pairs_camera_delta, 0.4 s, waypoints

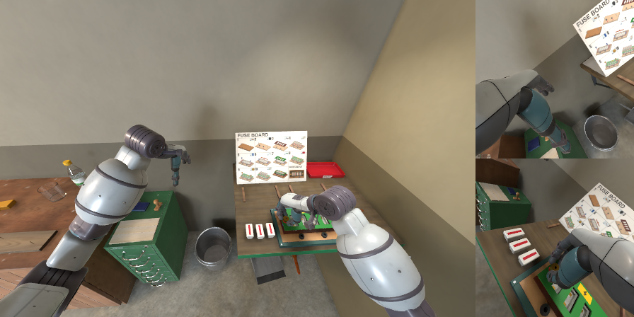R 208 255 672, 0 80 60, -53 -51 68, 16, tips 25 40 153, 34 77 154, 8 77 154. L -251 55 710, 0 79 61, -8 60 -79, 119, tips 21 13 152, 30 -130 154, 6 -130 154. Base. Camera 684, 0 -80 -61

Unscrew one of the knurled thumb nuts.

R: position x=+0 y=+0 z=+0 grip=+7 thumb thumb_x=-1 thumb_y=-4 thumb_z=+0 index index_x=+0 index_y=+3 index_z=+0 middle middle_x=+0 middle_y=+4 middle_z=+0 | base forward=+0 left=+0 turn_left=+0.0
